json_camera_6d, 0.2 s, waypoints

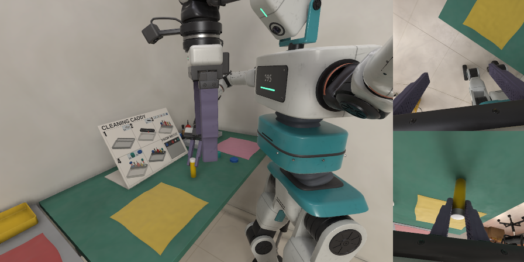R -17 148 857, -18 94 -29, 93 7 -35, 25. L 17 16 376, 5 95 32, -8 -31 95, 128. Base. Camera 480, -5 -95 -32
{"right": {"position": [-0.017, 0.148, 0.857], "rotation": [0.307, 0.338, 0.890, 0.934, 0.072, -0.350], "gripper": 0.025}, "left": {"position": [0.017, 0.016, 0.376], "rotation": [-0.996, 0.069, -0.060, -0.078, -0.311, 0.947], "gripper": 0.128}, "base": [0.000, 0.000, 0.000]}

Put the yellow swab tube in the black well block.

{"right": {"position": [-0.020, 0.106, 0.843], "rotation": [0.361, 0.344, 0.867, 0.904, 0.097, -0.416], "gripper": 0.000}, "left": {"position": [0.017, 0.016, 0.376], "rotation": [-0.996, 0.069, -0.060, -0.078, -0.312, 0.947], "gripper": 0.128}, "base": [0.000, 0.000, 0.000]}
